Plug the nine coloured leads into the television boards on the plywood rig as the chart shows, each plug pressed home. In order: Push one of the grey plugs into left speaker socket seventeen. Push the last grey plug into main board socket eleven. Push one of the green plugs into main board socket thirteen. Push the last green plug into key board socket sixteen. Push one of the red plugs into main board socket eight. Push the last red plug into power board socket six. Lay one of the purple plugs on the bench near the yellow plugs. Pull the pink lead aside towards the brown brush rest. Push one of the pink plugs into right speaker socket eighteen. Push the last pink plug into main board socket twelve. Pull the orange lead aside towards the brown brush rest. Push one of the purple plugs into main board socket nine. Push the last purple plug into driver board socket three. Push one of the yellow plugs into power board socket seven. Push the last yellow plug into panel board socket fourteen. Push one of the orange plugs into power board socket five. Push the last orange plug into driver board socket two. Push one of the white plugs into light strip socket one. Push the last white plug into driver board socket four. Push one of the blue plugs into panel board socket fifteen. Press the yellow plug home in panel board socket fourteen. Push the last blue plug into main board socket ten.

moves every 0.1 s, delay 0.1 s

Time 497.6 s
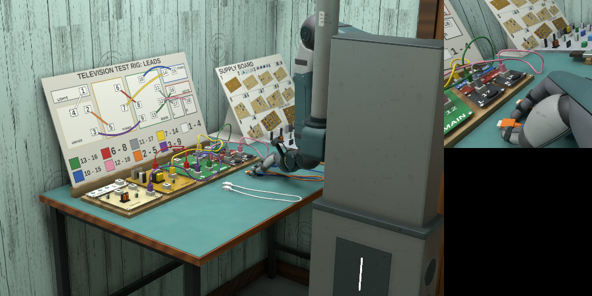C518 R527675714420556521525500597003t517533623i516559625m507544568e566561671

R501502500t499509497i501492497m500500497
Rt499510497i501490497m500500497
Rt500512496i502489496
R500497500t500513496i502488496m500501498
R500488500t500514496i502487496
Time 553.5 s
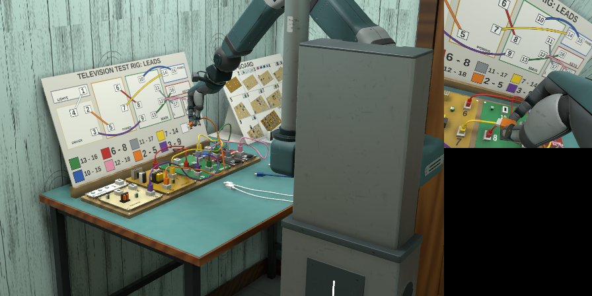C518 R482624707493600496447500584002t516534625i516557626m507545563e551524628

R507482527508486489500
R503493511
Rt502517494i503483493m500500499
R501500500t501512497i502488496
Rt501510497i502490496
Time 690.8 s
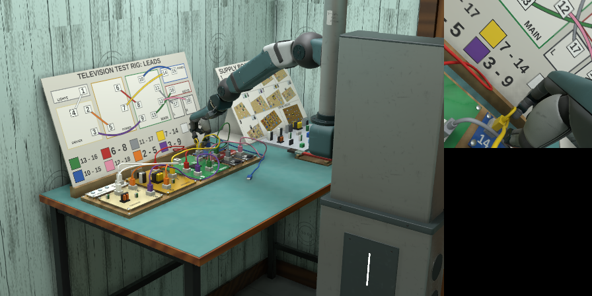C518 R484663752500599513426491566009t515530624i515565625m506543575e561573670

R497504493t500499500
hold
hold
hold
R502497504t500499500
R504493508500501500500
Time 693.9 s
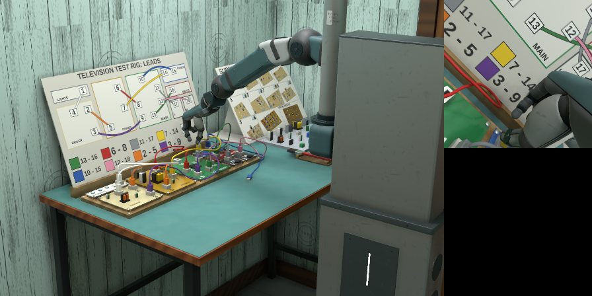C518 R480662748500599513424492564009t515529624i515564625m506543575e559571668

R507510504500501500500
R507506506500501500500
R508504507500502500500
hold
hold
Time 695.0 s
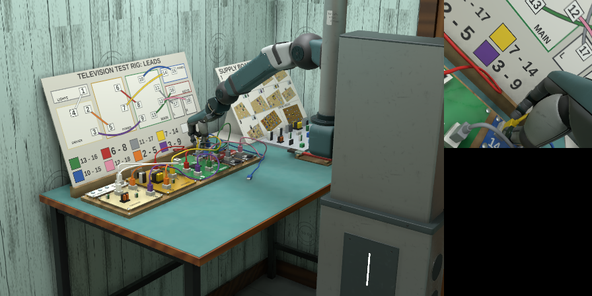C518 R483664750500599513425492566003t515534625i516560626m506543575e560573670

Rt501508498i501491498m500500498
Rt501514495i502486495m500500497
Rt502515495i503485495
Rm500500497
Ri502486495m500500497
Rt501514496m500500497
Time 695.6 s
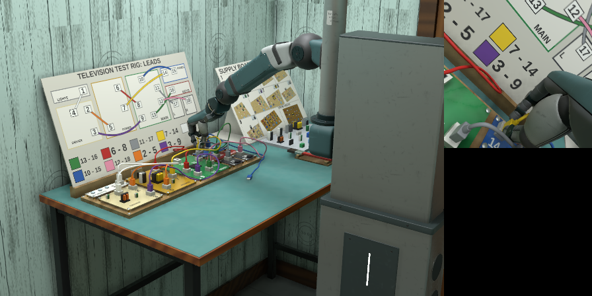C518 R483664750500599513425492566001t515535624i517558626m506543571e560573670

R500500500m500500497
hold
Rm500500497
hold
Rm500500497
hold
Rt502516494i503484494m500500497
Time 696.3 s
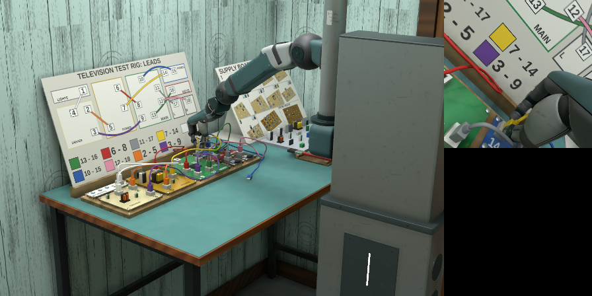C518 R483664750500599513425492566001t515535624i516558626m507544565e560573670

R501501501t502518494i503483494m500501498
Ri503483493
R501502501501499499500i503482493m500501499
R502503500501498499500
R501503500500501500500
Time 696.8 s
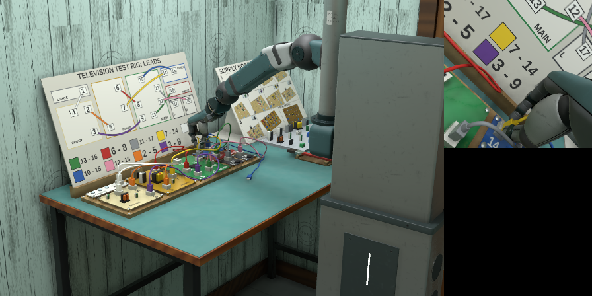C518 R483664751501599514424492565001t515535624i516558626m507545563e560573670

R499504501498503502500
R500505501499501501500
R502505499501499499500
R501506500500500500500
R499506500498502501500
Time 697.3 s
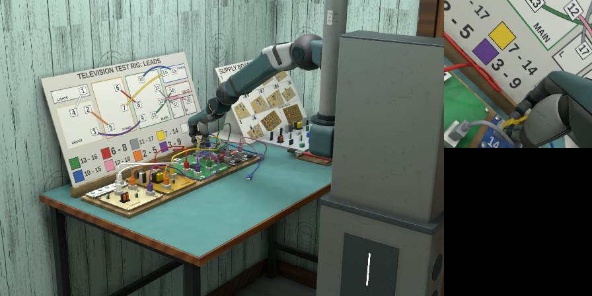C518 R483664751499599513426491566001t515535624i517558626m507545563e560573670

R500507500499500500500
R501507500501498498500
R501508500501499499500
R500508500499501501500
R500508500499501500500
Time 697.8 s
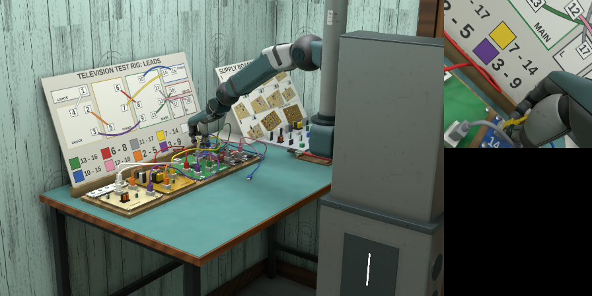C518 R483665751499599513426491566001t515535624i517558625m507545563e560574670

R500508500500499499500
hold
hold
R501507501
R501506501t502519493i503482493
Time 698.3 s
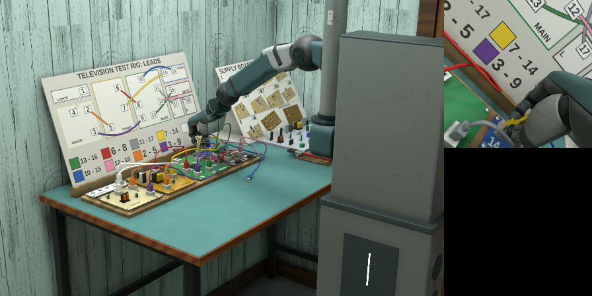C518 R483665751500599513425491566001t515535624i517558625m507545563e560574670

R502506501500499499500
R502506501501498499500
R500507500499501500500
R499507500497503501500
R500508500499501500500
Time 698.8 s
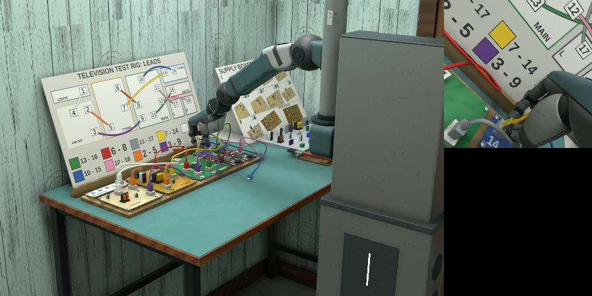C518 R483665751499599512426491567001t516535624i519558626m507545563e560574670

R501508500501498499500
R500508500500499499500
R499509500498502501500
R500509500499501500500
R501509500500499499500
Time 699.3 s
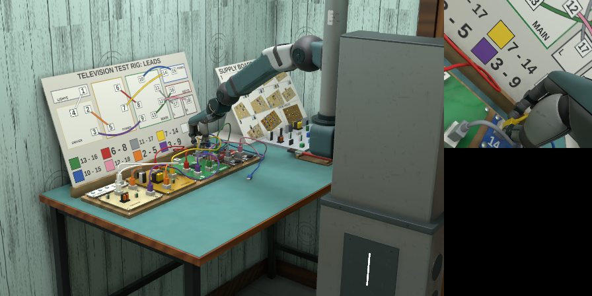C518 R483665751499599512426491567001t516535624i519557626m507545563e560574670

hold
R500509500500499499500
hold
hold
R500505500
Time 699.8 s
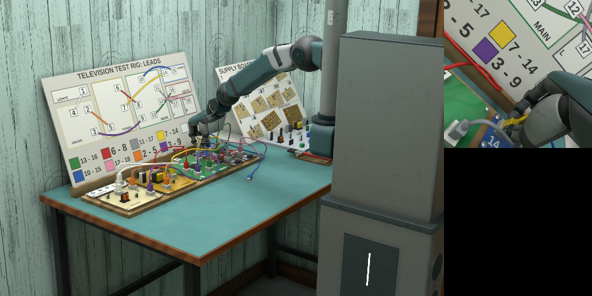C518 R483665751500599513425491566001t516535624i519557626m507545563e560574670

R500503499t501516495i500485494
R500503499t501515495i500486494
Rt501514496i500487495
R500503500
Rt501513496i500488496
Rt501513496
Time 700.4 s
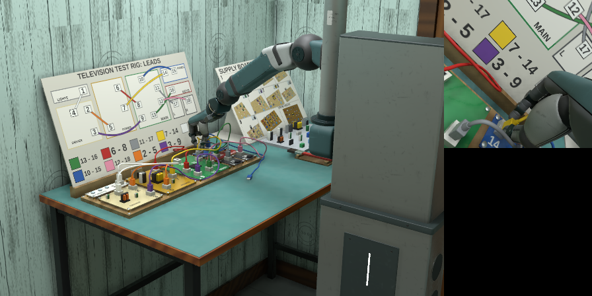C518 R483665751500599513425491566002t515534624i517558625m507545563e560574670

Rt500509497i500493497m500500502
Rt501501499i500501499m500499504
Rt500495500i499506500m500499509
Rt500495500i499507500m500499506
Rt500495500i499507500
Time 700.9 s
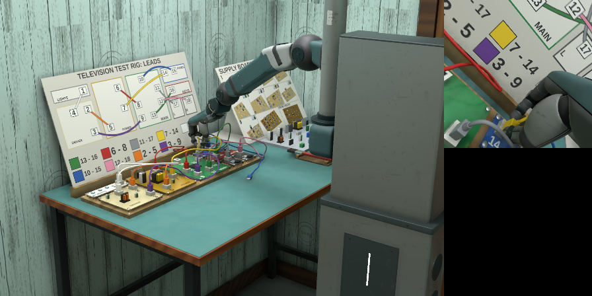C518 R483665751500599513425492566005t515532624i516561625m507544569e560574670

Ri500503500m499500502
Rt501499500m499500503
Ri500499500
R500498500m500500503
R500497499m500500503
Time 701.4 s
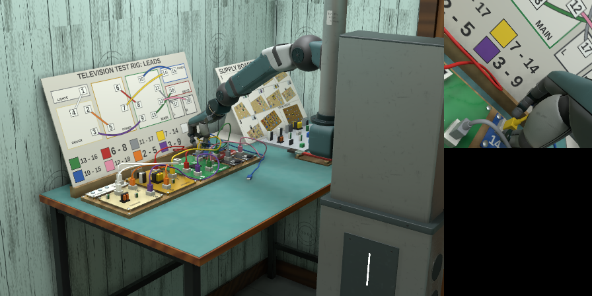C518 R483665751500599513425492566011t515528624i515565625m506543573e560574670

R500497499
Rm500500501
hold
R500500500
R499499499t500499500i500501500
R495493496500499500500
R492485492500498500500
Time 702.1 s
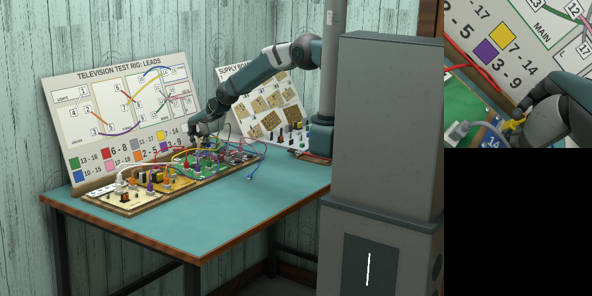C518 R483664750500599512425492566011t515528624i515566625m506543575e560573670

R491473491500497499500
R494464491500497498500
R500457489500496496500
R507456485499494494500
R519464478500494493500
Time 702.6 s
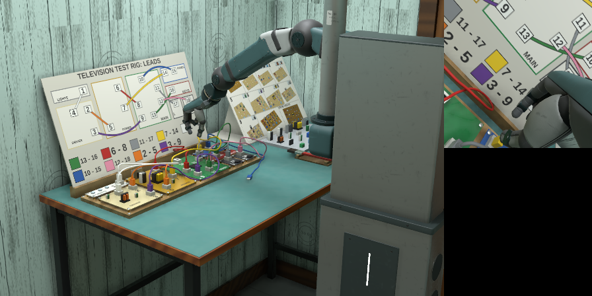C518 R481648745503599513421495561012t515528624i515566625m506543575e560556666

R532475472501494494500
R544487466502495495500
R551495461503495496500
R553501460503495497500
R551504461503496497500
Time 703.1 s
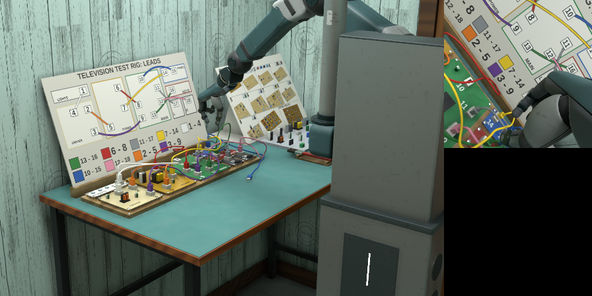C518 R500639729510598518415499553012t515528624i515566625m506543575e570529657

R544511467502497497500
R536518474502497497500
R526526482
R518531487501499499500
R514534489501499499500
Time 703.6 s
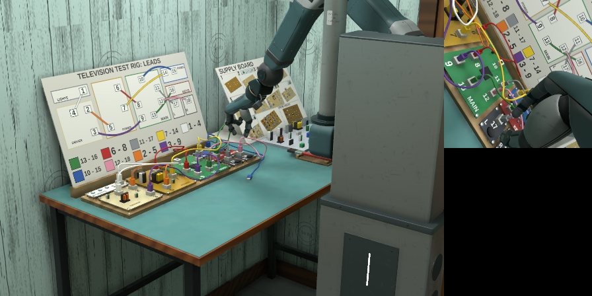C518 R518647715512597522412500548012t515528624i515566625m506543575e573524655

R513534489501499499500
R514535489501499499500
R513532490501499499500
R508521493
hold
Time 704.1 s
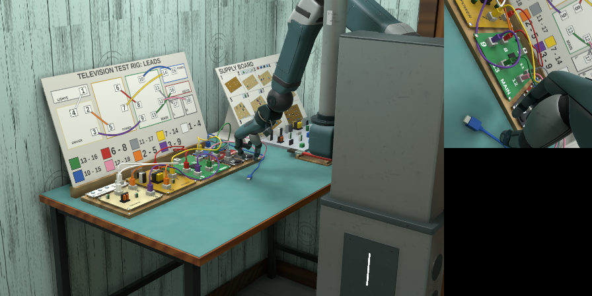C518 R524665709513596524411500546012t515528624i515566625m506543575e569532660

hold
hold
R498511492502497499500
R497522486503494499500
R498526487503494499500
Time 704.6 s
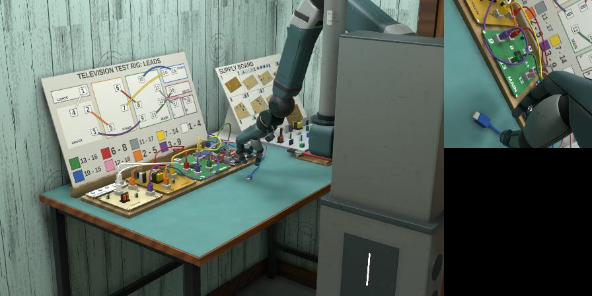C518 R524669706513596526410500543012t515528624i515566625m506543575e567535660

R498520493
R499511497
hold
Rt500501500
Rt500505499i500496499m500500498
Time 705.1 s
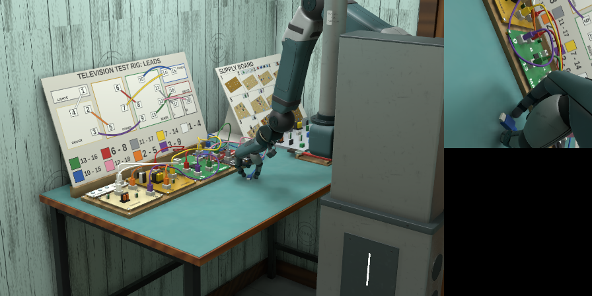C518 R523674705512595528408500540012t515528624i515566625m506543575e565539661

Rt501508499i501494499m500500497
Rm500500497
Rt501505499m500500497
Rt500501500m500500497
R500500500499501500500i499500500m500500497
R500501501494509503500m500500497
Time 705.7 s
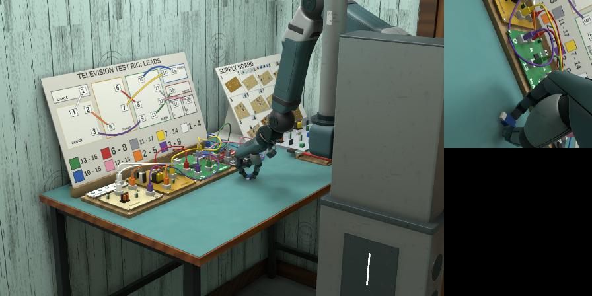C518 R523674705512595528408500540003t515534623i516561624m506543570e565539661

R501501503488518507500m500501498
R502501504485524510500i500499500
R502501504484527511500t502501500
R502502504484529514500
R503502505485531516500
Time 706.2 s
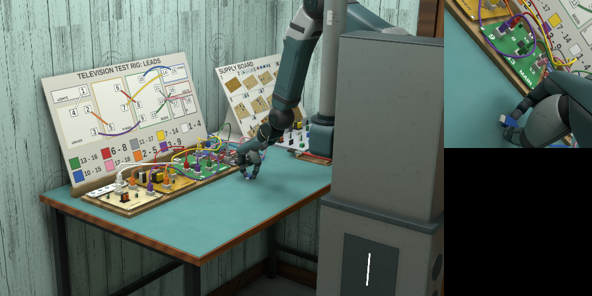C518 R523674705500600501432500574004t514534624i516561624m506544568e567539663

R503502506487531518500t502502500i500498500
R503503506489530520500t502503500
R504503505491528521500m500500499
R504504504493526522500t502504499i500497499
R503505504495523522500i500496499
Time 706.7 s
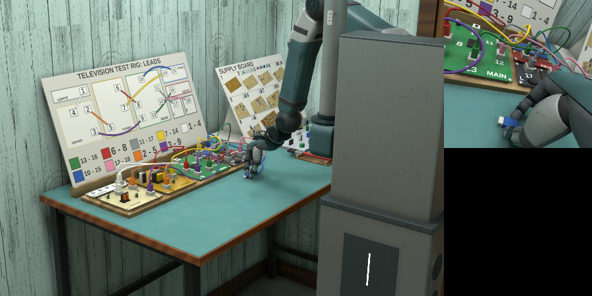C518 R523674707467594491473500596003t515534624i516561625m506544567e568542666

R504505503496521523500
R504505503498518523500t500503499
R503505504499516523500
R503506503500513523500t499503499
R502506503502512523500
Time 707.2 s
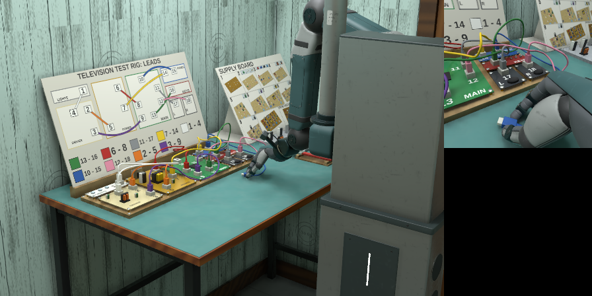C518 R523675709432573504506500600003t516534624i516560625m506544567e567553670

R502506503503510523500
R502506503503508521500
R502504502502505514500
hold
hold
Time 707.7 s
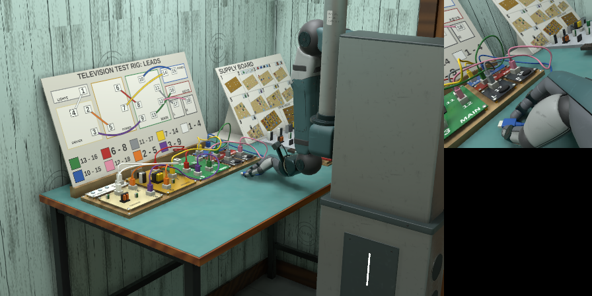C518 R523675711413547517519500598003t516534624i516559625m506544567e565565673

hold
Rt498506499i501496499
R500500500t499511497i502491497
R500492500t499516495i502487495m500500498
R500483500i502486495
R500477500t500509497i501491497m500500497
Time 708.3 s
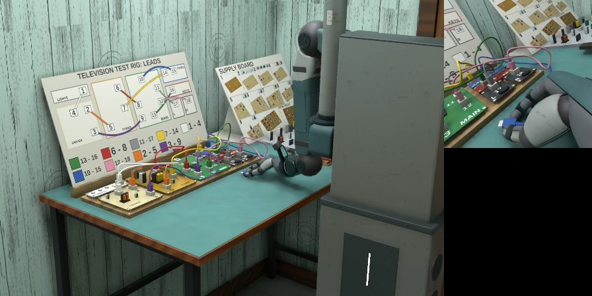C518 R523674711413547517520500598001t515535624i516559624m506544566e565562673

R500478500t501505499i501495499m500501498
R500486500
hold
Ri501493498
hold
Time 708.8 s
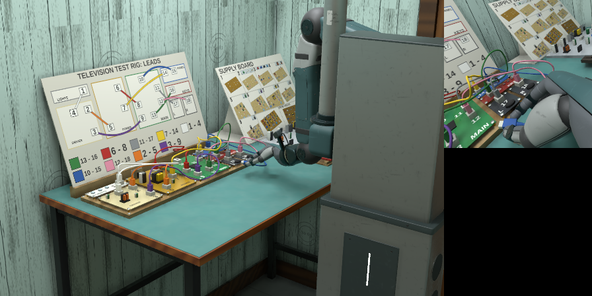C518 R523666711413547517520500598002t514535624i516560625m506545563e566556672

hold
hold
hold
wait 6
R510485510499501493500
R521471520497502486500
